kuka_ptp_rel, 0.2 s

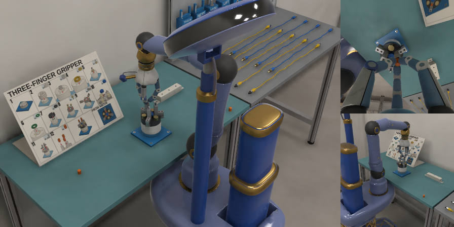R joints -16 -14 -13 114 -4 79 63, 346 -5 163, 3 0 -100, 51 -86 2, 9, tips 0 -11 146, 11 6 146, -11 6 146. Torso joints 390. Base. Camera -679 967 1170, 54 -58 -61, -73 -68 1

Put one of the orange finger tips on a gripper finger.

PTP_REL {A1 0.04, A2 0.00, A3 0.01, A4 0.60, A5 0.00, A6 -0.59, A7 0.01}
GRIP(0.0)
